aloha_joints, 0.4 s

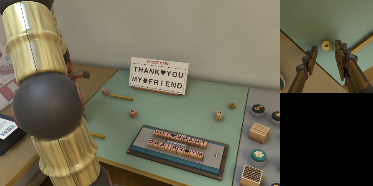R joints -24 6 32 97 0 45 -97, 502 213 47, -1 -1 -100, -85 -52 1, 39. Torso joints 135. Base. Camera -248 -199 675, 81 14 -57, 10 -99 -11
[-0.425, 0.102, 0.561, 1.693, -0.005, 0.789, -1.694, 0.30, 0.135, 0.000, 0.000, 0.000]

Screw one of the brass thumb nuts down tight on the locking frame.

[-0.421, 0.106, 0.567, 1.694, 0.002, 0.775, -1.706, 0.30, 0.135, 0.000, 0.000, 0.000]
